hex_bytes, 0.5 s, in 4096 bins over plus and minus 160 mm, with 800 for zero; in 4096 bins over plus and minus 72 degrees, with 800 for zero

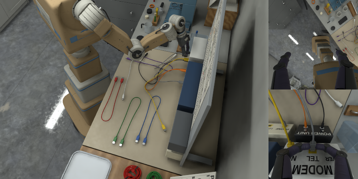R 290 1017 962, 37 92 -10, 29 -2 96, 9, tips 0 -14 129, 0 12 130. L -209 621 1439, 0 100 0, 58 0 -82, 126, tips 0 75 146, 0 -74 147. Base. Camera 1177, -2 82 57, 100 3 0

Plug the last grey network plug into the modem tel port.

79A80981C800800800FFF8008008008008008007F87E9805800800800000800800800800800800800800800
